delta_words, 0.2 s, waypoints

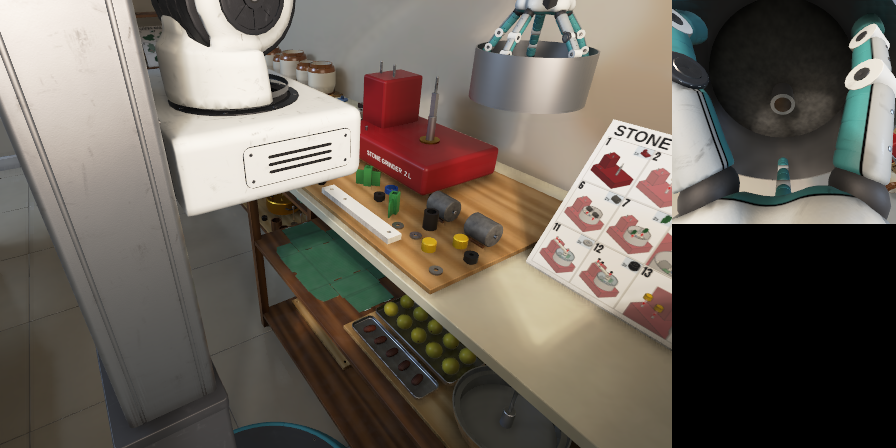R 400 172 914, 0 100 0, -29 0 96, 158, tips 0 -107 132, 99 -34 139, 60 82 142, -60 80 143, -99 -33 139. Base. Camera 1347, 0 53 85, 100 0 0

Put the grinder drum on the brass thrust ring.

R left 43 up 23 away 53 ccw 3t500466465i534498464m514524470r487525470l459493449 B500499500
